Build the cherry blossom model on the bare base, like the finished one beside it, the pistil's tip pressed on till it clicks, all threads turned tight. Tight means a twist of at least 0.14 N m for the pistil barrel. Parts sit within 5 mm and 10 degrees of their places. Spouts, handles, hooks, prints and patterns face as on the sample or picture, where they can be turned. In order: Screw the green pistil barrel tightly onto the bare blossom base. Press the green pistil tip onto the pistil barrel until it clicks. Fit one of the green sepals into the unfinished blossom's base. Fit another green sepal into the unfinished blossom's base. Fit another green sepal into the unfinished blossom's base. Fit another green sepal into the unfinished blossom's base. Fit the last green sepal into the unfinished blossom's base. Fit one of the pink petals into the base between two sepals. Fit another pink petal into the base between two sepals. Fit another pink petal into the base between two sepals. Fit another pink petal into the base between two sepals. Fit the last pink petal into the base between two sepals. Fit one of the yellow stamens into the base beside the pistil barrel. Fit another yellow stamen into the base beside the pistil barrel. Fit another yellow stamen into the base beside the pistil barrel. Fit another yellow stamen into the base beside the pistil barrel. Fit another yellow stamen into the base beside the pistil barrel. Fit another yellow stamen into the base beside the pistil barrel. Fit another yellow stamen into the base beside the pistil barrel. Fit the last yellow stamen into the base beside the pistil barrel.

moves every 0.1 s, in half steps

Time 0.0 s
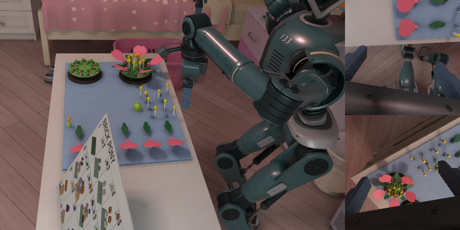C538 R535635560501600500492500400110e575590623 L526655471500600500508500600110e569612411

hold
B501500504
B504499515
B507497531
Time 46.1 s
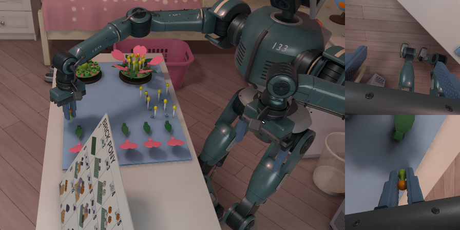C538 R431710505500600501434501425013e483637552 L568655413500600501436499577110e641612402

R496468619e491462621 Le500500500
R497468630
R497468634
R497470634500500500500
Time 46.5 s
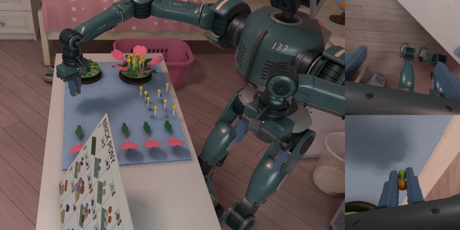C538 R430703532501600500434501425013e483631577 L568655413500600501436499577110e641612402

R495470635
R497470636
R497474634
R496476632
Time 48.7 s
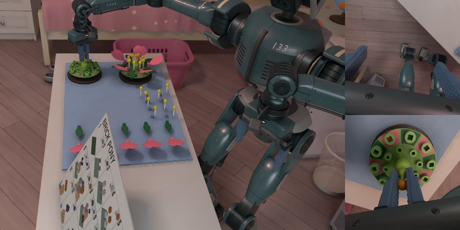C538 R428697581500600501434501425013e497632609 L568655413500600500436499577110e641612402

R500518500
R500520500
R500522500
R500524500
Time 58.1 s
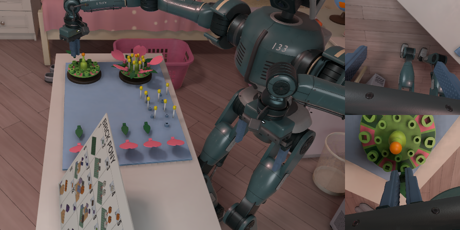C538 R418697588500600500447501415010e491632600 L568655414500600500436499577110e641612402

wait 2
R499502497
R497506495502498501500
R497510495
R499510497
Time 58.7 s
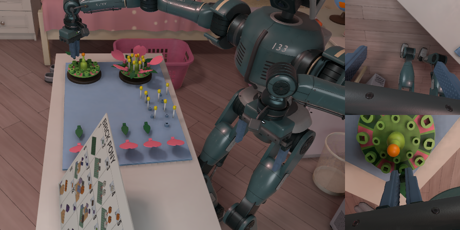C538 R418698587500600501448501415010e491633599 L568655413500600500436499577110e641612402

R498510499
R500512500
R500512500
R500512500
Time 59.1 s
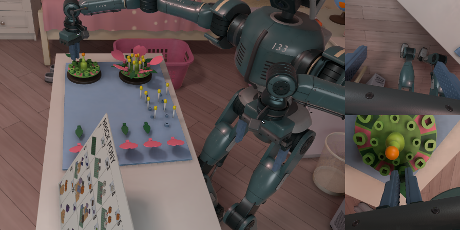C538 R418701587500600501448501415010e491634599 L568655414500600500436499577110e641612402

R500512500
R501512498
R501512498
R501512498
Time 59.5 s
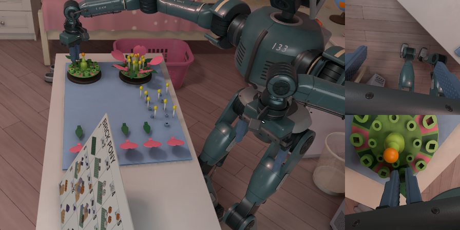C538 R418703587500600501448501415010e491634599 L568655414500600500436499577110e641612402

R500514500
R500514500
R500516500
R500520500
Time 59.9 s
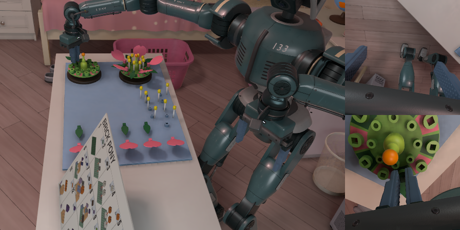C538 R418704587499600501447501415010e490635598 L569655413500600501436499577110e641612402

R497504501
R500504500
hold
hold
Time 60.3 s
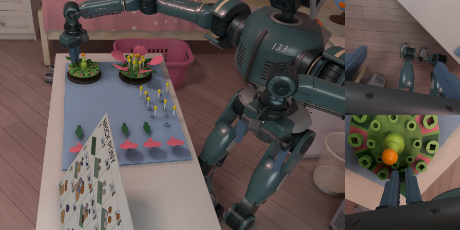C538 R417704587500600501448501415010e490635598 L568655414500600500436499577110e641612402

hold
hold
R500500500
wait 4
R500502500500500500510
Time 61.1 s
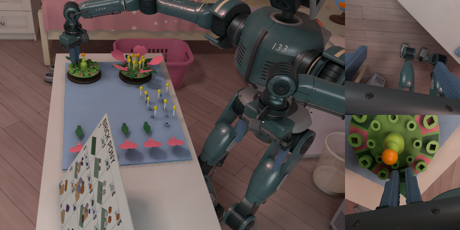C538 R417704587500600501448501415011e490635598 L568655414500600500436499577110e641612402

R500502500500500500506
hold
hold
R500488500
R502466501
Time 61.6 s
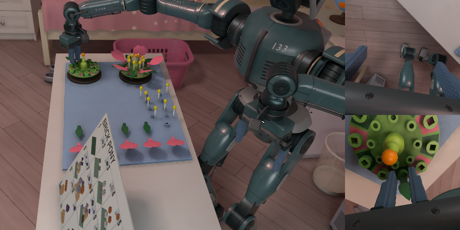C538 R417704587500600501448501415020e490635598 L568655414500600500436500577110e641612402

R509436492500502500522
R522412480500506500500
R541410459500512500500
R563430437500518500500
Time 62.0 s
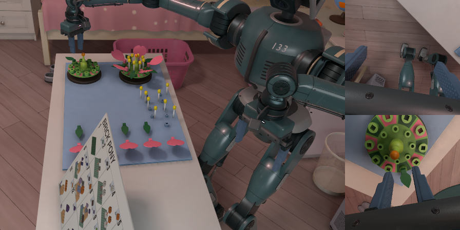C538 R422687583499600501444501417036e494630604 L568655413500600500436499577110e641612402

R579458421502522501500
R589482411502526501500
R592502406501528498500
R593514404501528498500
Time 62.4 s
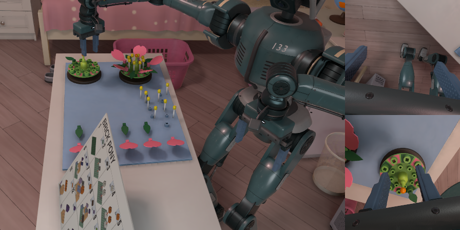C538 R439682565498600503430501428042e498630611 L568655414500600500436500577110e641612402

R595524403501528498500
R595528405503526499500e491494484
R595532403503526499500e482488473
R594532403500528500500e475494462
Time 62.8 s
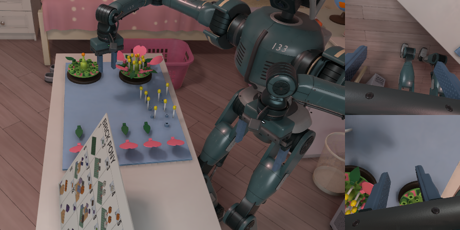C538 R459687545499600505418502443042e496629608 L568655414500600500436500577110e641612402

R593534404500528500500e470496450
R595536405501528498500
R593534404503528499500
R593534404502528501500
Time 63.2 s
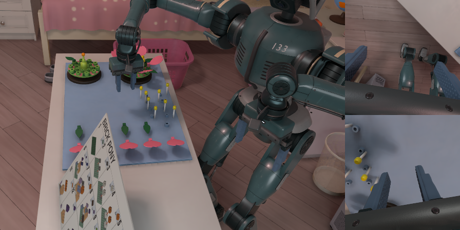C538 R478694525499600506408502461042e489629595 L568655414500600500436500577110e641612402

R589532411500526500500
R580530419500524500500e475498410
R561526436500520500500
R539522458500512500500
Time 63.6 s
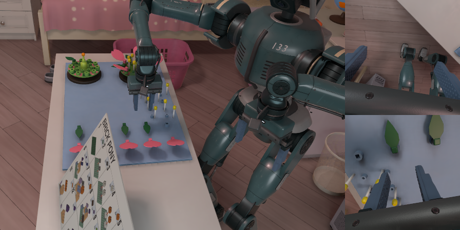C538 R495700508500600507403501477042e483629576 L568655413500600500436500577110e641612402

R522518480498506499500
R507508492498502499500
hold
hold
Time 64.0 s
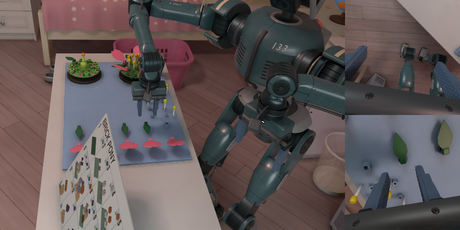C538 R498702505500600506402502479042e483630573 L568655413500600500436499577110e641612402

hold
R497512501500498500481
R496524501
R496532501502498501500
R498532499
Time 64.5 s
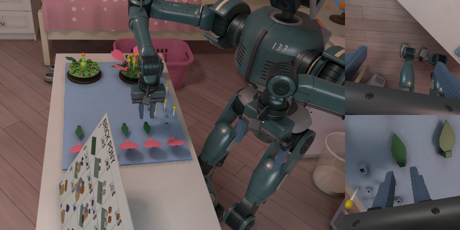C538 R497706505500600507402502478023e483631572 L568655414500600500436499577110e641612402

R500532500
R500528500
R500518500
R500510500
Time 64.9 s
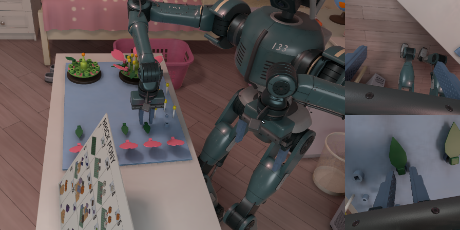C538 R497712505500600507402502478023e483634571 L568655414500600500436499577110e641612402

hold
hold
R500500500500500500477
hold
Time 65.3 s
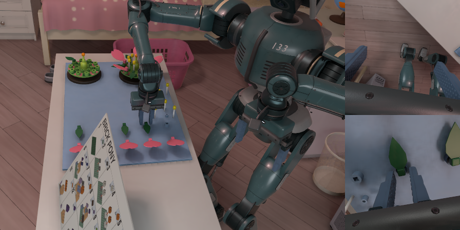C538 R497713505500600507402502478020e483634571 L568655414500600500436499577110e641612402

hold
hold
hold
hold
R500482500
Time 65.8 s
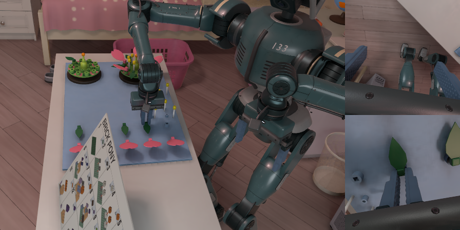C538 R497713505500600507402502478010e483634571 L568655414500600500436499577110e641612402

R497466503500502500500
R491460514498516499500
R480464529498534499500
R462464551498560499500
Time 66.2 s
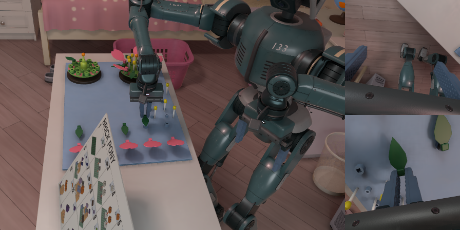C538 R495705508501600506401501490010e483632577 L568655413500600501436499577110e641612402

R448466569498582499500e521486583
R439468581498596499500
R435470586500602500500
R432470589500606500500
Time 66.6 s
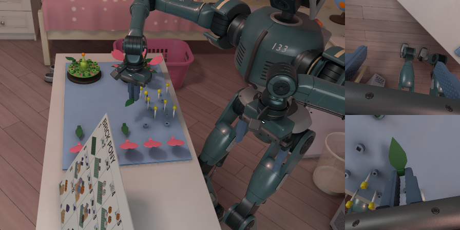C538 R483698524504600503416502554010e489630596 L568655414500600501436499577110e641612402

R433472587499606502500
R430472589499608502500
R430474589501606503500
R430476589502606501500
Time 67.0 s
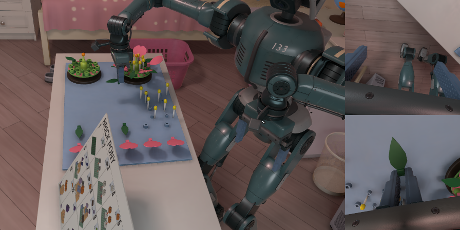C538 R468692543504600499477502597010e498632611 L568655414500600501436499577110e641612402

R430478589502606501500
R430484589502608501500
R430490589501608503500
R430496589504606501500
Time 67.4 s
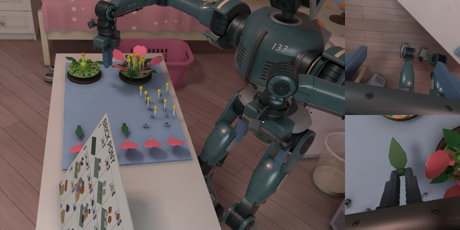C538 R454689561502600498552501585010e504633617 L568655414500600501436499577110e641612402

R430504590504606501500
R430514590504606501500
R433520587502604501500
R437526580503598499500
